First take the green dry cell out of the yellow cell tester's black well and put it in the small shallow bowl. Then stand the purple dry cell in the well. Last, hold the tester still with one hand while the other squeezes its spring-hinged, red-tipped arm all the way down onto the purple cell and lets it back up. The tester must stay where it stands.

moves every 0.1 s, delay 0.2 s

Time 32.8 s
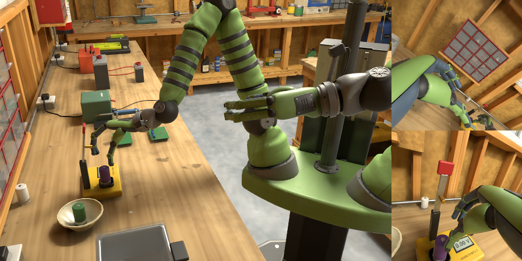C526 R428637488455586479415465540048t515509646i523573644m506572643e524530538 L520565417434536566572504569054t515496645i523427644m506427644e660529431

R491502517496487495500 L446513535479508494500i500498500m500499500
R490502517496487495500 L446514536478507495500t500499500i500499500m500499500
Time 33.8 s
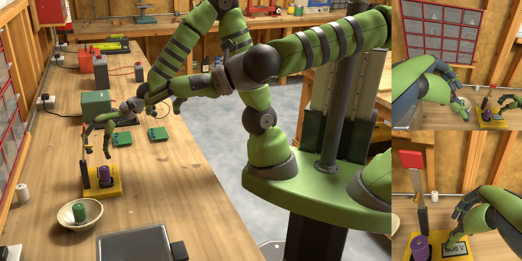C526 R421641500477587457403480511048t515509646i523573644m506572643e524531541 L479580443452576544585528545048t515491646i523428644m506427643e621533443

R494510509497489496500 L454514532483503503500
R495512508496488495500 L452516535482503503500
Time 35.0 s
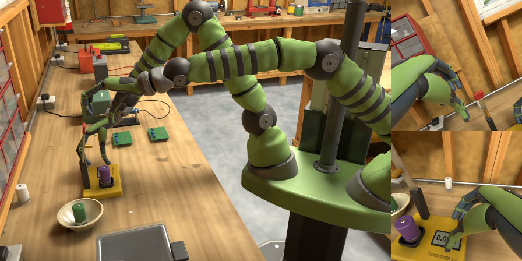C526 R419653504505584446402493480048t515509646i523573644m506572643e503540536 L432596473443582505582557509049t515491646i523428644m506427643e579565472

R501508500 L482535508496502503500
R501507500 L493532504
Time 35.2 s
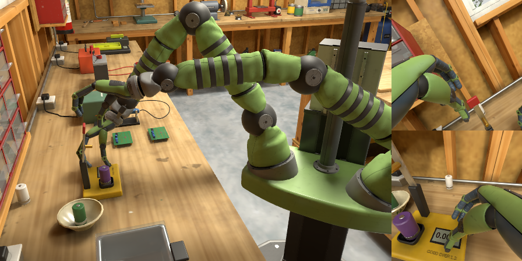C526 R419655504505584445402493479048t515509646i523573644m506572643e502541536 L424600476440580501580560502049t515491646i523428644m506427643e572575473

R502506500 L499524501
L501515500
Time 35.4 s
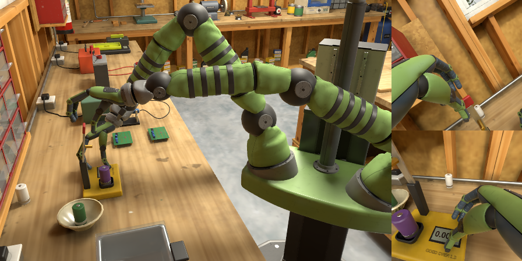C526 R418656504505583445402493479048t515509646i523573644m506572643e501542536 L421606478439579500579561500049t515491646i523428644m506427643e571578474

Rm500501501 L501507500
hold
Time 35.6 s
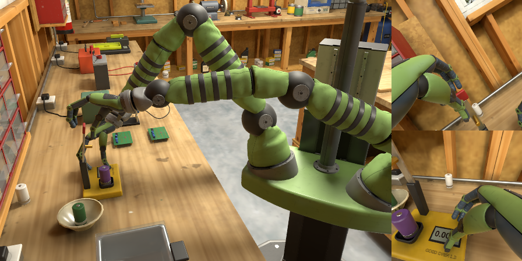C526 R418657504505583445403492479048t516509646i523573644m506572643e501542536 L421610478439579500579561500049t515491646i523428644m506427643e570579473

R502505500t498499500m499501502
hold
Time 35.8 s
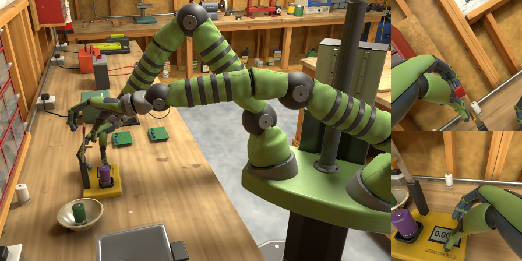C526 R418657504505583445403492479048t516509646i523573644m507572643e501542536 L421611478439579500579561500049t515491646i523428644m506427643e570579473

hold
Rt497500500m499502502
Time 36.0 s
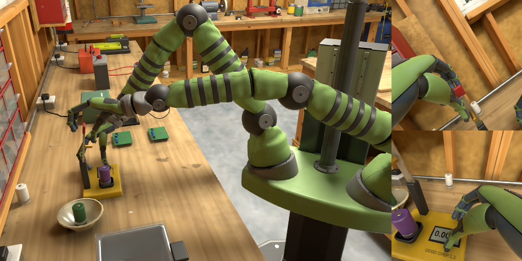C526 R418657504505583445403492479048t516508646i523573644m507571643e501542536 L421611478439579500579561500049t515491646i523428644m506427643e570579473

hold
Rm499503503 L503498501
hold
Rt497500500 L503497501
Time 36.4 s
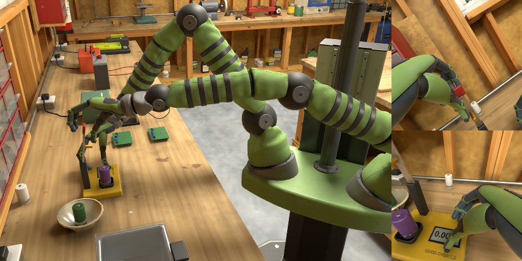C526 R418657504505583445403492479048t516509646i523573644m506571643e501542536 L421611478439579500579561500049t515491646i523428644m506427643e570579473

Rt497500500m499504503 L502498500
hold
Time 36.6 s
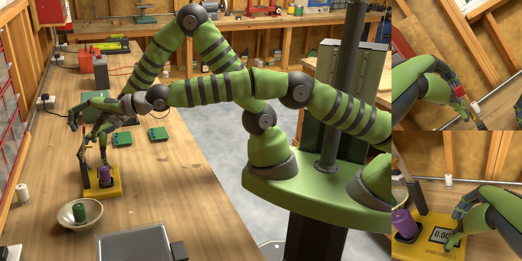C526 R418657504505583445403492479048t516509646i523573644m506571643e501542536 L421611478439579500579561500049t515491646i523428644m506427643e571579473

hold
L506500500
Rt496500500m498505502 L513502501
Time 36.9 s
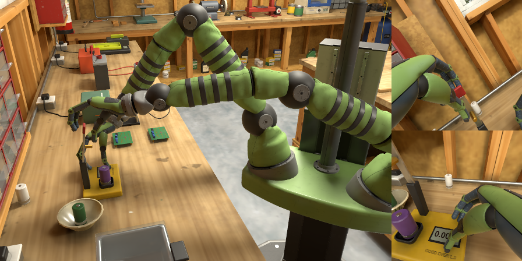C526 R418657504505583445403492479048t515509646i523573644m506572644e501542536 L421611478439579500579561500049t515491646i523428644m506427643e571579473

L523503504
L532505507
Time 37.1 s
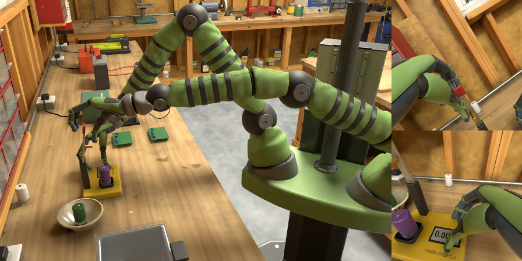C526 R418656504505583445403492479048t515509646i523573644m506571643e501542536 L422611478438579500579562500049t515491646i523428644m506427643e572577473

L539510510
Rm499505503 L544515512e529460498
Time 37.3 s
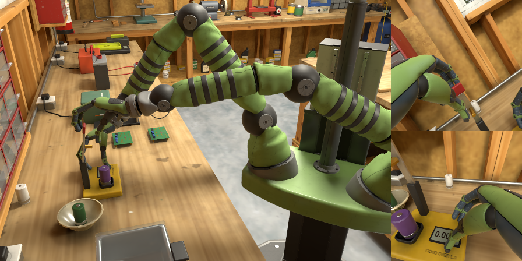C526 R418656504505583445403492479048t515509646i523573644m506572643e501542536 L426612478438579500579562500049t515491646i523428644m506427643e575571473

L545522513e526465497
Rm500506503 L543528513e522473496
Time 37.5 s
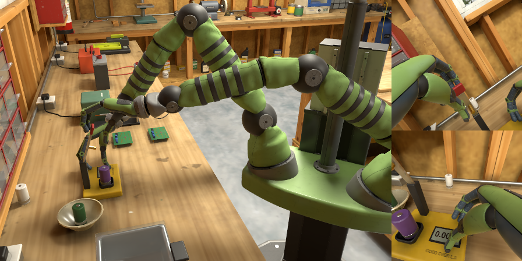C526 R418656504505583445403492479048t515509646i523573644m506572643e501542536 L433614480438579500579562500049t515491646i523428644m506427643e580564473

Rt497500499 L538534512
L534538510
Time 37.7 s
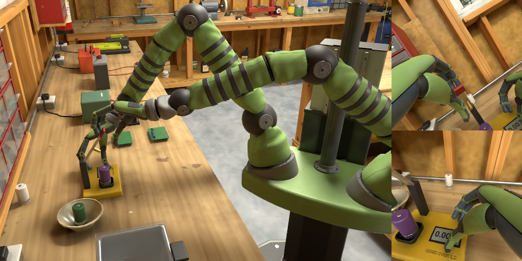C526 R418656504505583445403492479048t515509646i523573644m506572644e501542536 L439618482438578500578562500049t515491646i523428644m506427643e584559472

L527541507
L522540506
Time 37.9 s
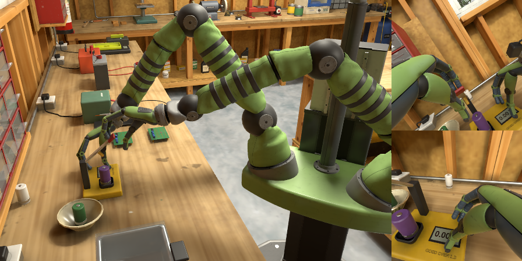C526 R418656504505583445403492479048t515509646i523573644m506572644e501542536 L445624484438579500579562500049t515491646i523428644m506427643e585557471

L515535504
L510527503
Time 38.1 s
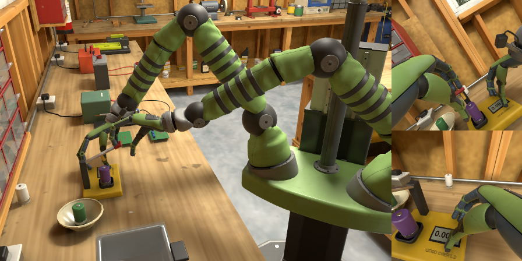C526 R419656504505583445402492479048t515510646i523573644m506572644e501542536 L449630484438579500579562500049t515491646i523428644m506427643e586556471

L505519501
L503514500
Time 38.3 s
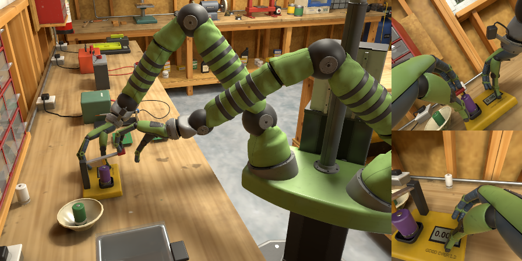C526 R418656504505583445402492479048t515510646i523573644m506572644e501542536 L451636485438579500579562500049t515491646i523428644m506427643e585557471

Rm499506503 L502509500
hold
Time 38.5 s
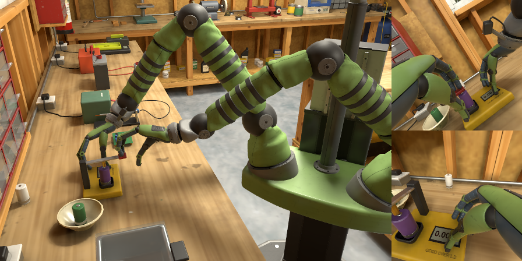C526 R418656504505583445402492479048t515510646i523573644m506572644e501542536 L451638485438579500579562500049t515491646i523428644m506427643e584558471

Rt497499500
hold
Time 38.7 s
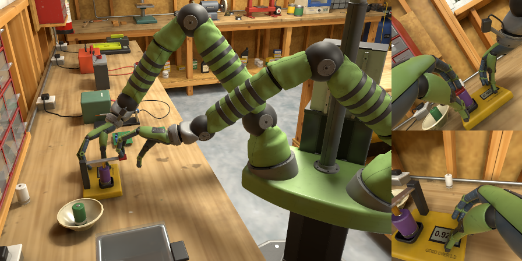C526 R419656504505583445402492479048t515510646i523573644m506573644e501542536 L451638485438578500578562500049t515491646i523427644m506426643e584558470

Rt497498499 Li500501499
hold
L500502500m500502501
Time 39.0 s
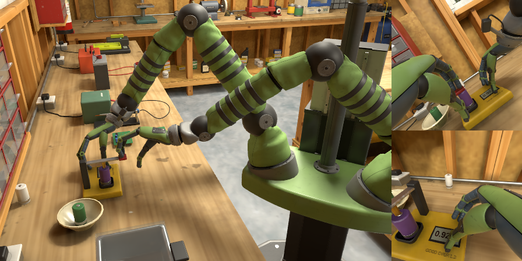C526 R418656504505583445403492479048t515509646i523573644m506572644e501542536 L451638485438578500578562500049t515491646i523427643m506426643e584558470

L500496500
Rm499507502 L498488499
L494475498
L489463497
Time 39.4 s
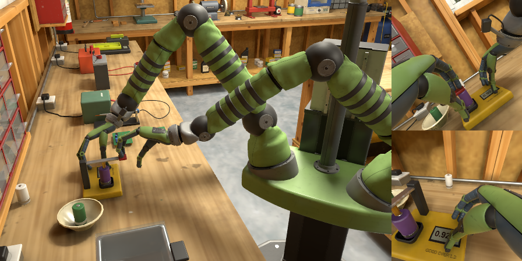C526 R418656504505583445403492479048t515509646i523573644m506572644e501542536 L451638485438579500579562500049t515491646i523428643m506428644e584558470

Rm499506503 L484456495
Rt497497499 L478455493m500499500
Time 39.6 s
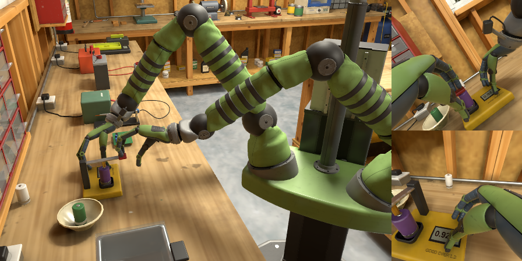C526 R418657504505583445403492479048t515509646i523573644m506573643e501542536 L450635485438579500579562500048t515491646i523428643m506428644e585557471

L472458492
L467462491
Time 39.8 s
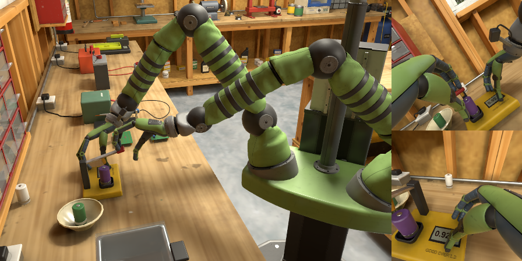C526 R418656504505583445403492479048t515510646i523573644m506573643e501542536 L447628484439579500579561500048t515491646i523428643m506428644e586556471

L463468489
L459473488
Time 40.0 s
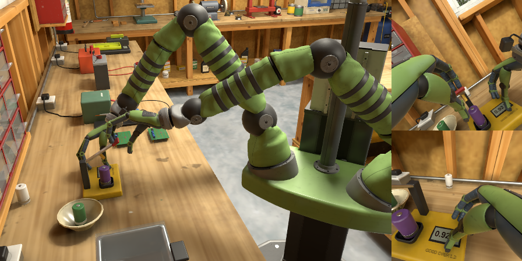C526 R418656504505583445403492479049t515509646i523573644m506573643e501542536 L443621483439579500579561500049t515491646i523428643m506427644e584558472

L458479488
L460485488
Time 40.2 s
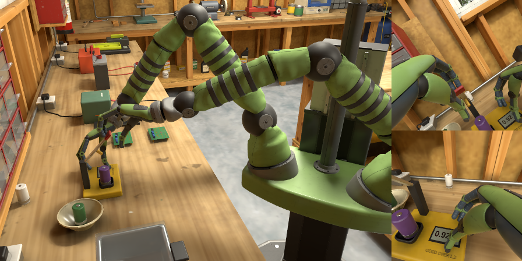C526 R418656504505583445402492479049t515509646i523573644m506573643e501542536 L437616481439579500579561500049t515491646i523428643m506427644e581562473

L467488492
L474490495
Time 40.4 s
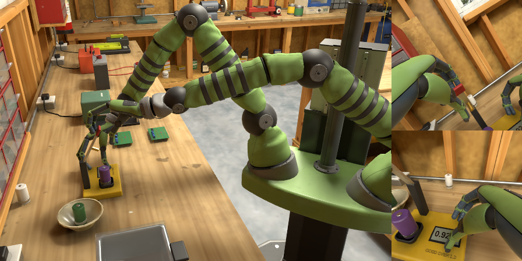C526 R418656504505583445402492479049t515509646i523573644m506573643e501542536 L430613479439579500579561500049t515491646i523428643m506427644e576569473

hold
L493495500
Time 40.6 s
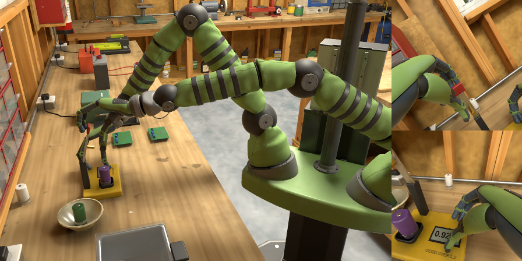C526 R418656504505583445402492479049t515509646i523573644m506573643e501542536 L423611478439579500579561500049t515491646i523428643m506427644e572575474

hold
L500499500
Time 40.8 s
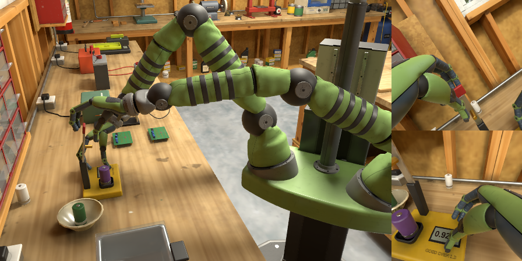C526 R418656504505583445402492479049t515509646i523573644m506573643e501542536 L422611478439579500579561500049t515491646i523428643m506427644e571578474

hold
Rt498497499
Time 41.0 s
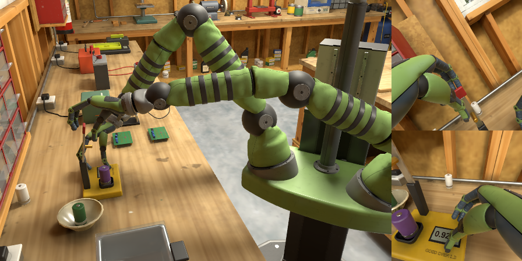C526 R418656504505583445402492479049t515509646i523573644m506573643e501542536 L421610478439579500579561500049t515491646i523428643m506427644e571579474

R502505500 L501498500
R502499500 L501492500
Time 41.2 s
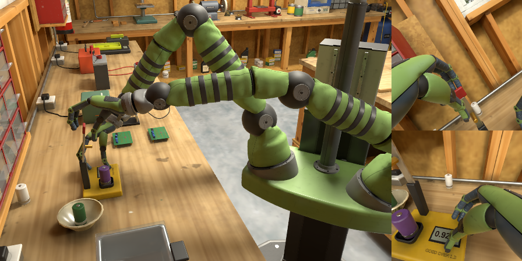C526 R418656504505583445402492479049t515509646i523573644m506573643e501542536 L421610478439579500579561500049t515491646i523428643m506427644e571579474

R502490500 L502484500
R501474501 L507473499
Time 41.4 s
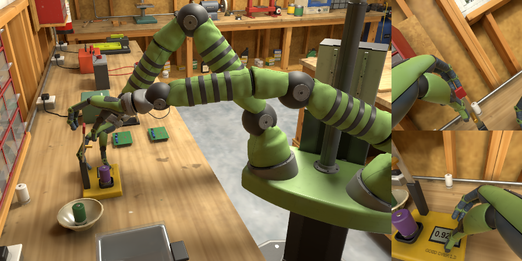C526 R418656504505583445403492479049t515509646i523573644m506573644e501542536 L421610478439579500579561500049t515491646i523428643m506427644e571579474

R501458503m500503502 L513464496
R499445511t501500500m501496499 L518456486
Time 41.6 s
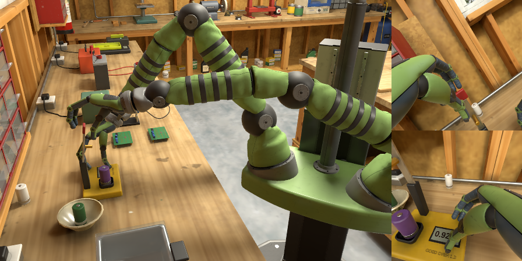C526 R418655504505583445402493479052t513508646i523573644m505578646e503541536 L421607478439579500579561500049t515491646i523428643m506427644e571578474

R497441519m501494497 L519455475
R494445527t501501500 L521462465
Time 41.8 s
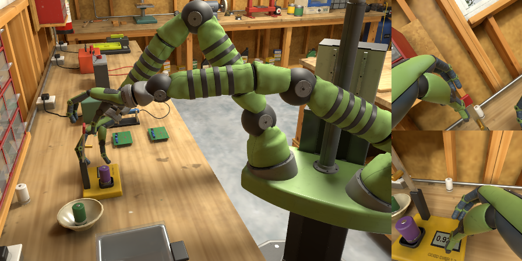C526 R418647505505584445402492479052t513508646i523573644m506577646e508538538 L423601477439579500579561500049t515491646i523428643m506427644e573574474

R492452531t501501500 L522472461
R493462529 L522481466
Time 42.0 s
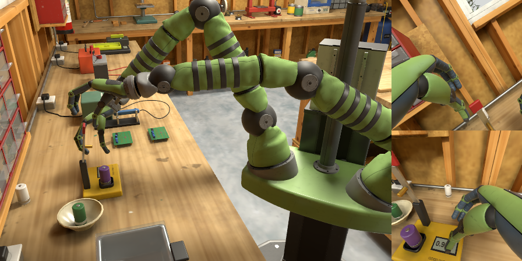C526 R417638509505584445402492479049t514509646i523573644m506573644e513536539 L426594472438579500579562500049t515491646i523428643m506427644e576569470

R495472525 L519488474
R498483516 L513493485
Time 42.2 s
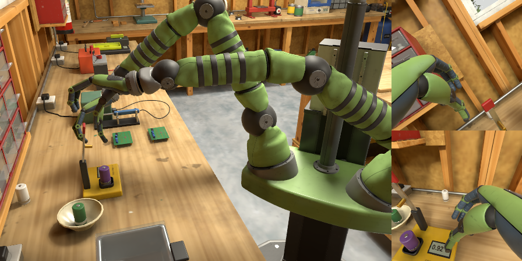C526 R416631513505584445402492479048t515509646i523573644m506573644e515535541 L429590465438579500579562500049t515491646i523428643m506427644e579564466

hold
hold
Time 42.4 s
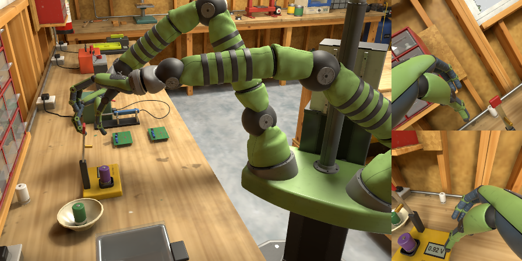C526 R415627517505584445402493479048t515510646i523573644m506573644e516534541 L432589462438579500579562500049t515491646i523428643m506427644e581561463

hold
hold
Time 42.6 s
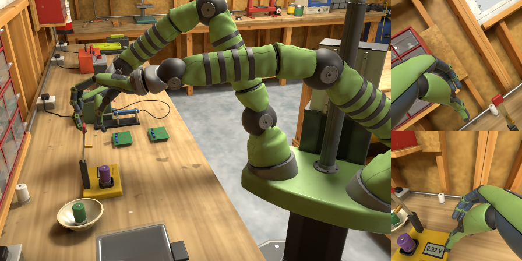C526 R415627517505584445402493479048t515510646i523573644m506573644e516534541 L432589461439579500579561500049t515491646i523428643m506427644e582561462

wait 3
R502498499
hold
hold
